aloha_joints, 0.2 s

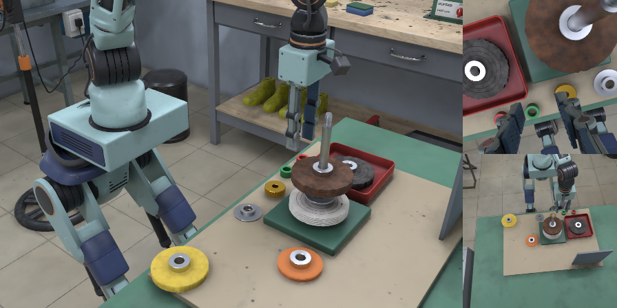R joints 26 21 43 99 -15 66 22, 492 67 142, 1 0 -100, -1 -100 0, 43. Torso joints 289. Base. Camera 922 -691 630, -53 67 -53, 78 62 0
[0.455, 0.358, 0.748, 1.727, -0.267, 1.151, 0.376, 0.31, 0.289, 0.000, 0.000, 0.000]

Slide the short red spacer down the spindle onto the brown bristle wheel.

[0.382, 0.356, 0.751, 1.805, -0.270, 1.081, 0.473, 0.31, 0.289, 0.000, 0.000, 0.000]
